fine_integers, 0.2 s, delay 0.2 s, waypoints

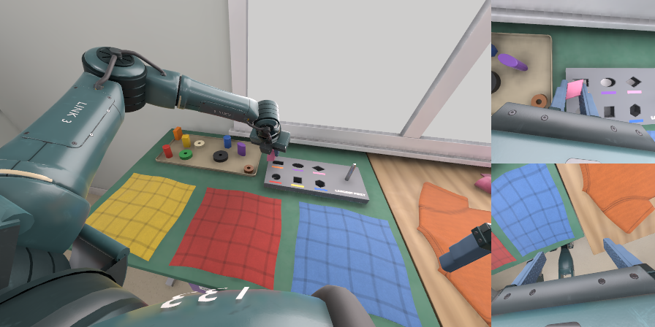R 328 -257 965, 0 0 -100, 0 -100 0, 110. L 607 157 864, 50 0 -87, -2 -100 -1, 23. Base. Head 24 41. Camera 106 35 1253, 69 31 -66, 41 -91 0
32807,-25663,96523,31411,2,2,11000,60726,15742,86395,-30335,326,-8108,2258,0,0,0,4215,7197

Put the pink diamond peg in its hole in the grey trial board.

32809,-25674,96522,31414,1,3,11000,61548,11247,86276,-30699,4767,-8219,2,1,3,-2,4209,7198
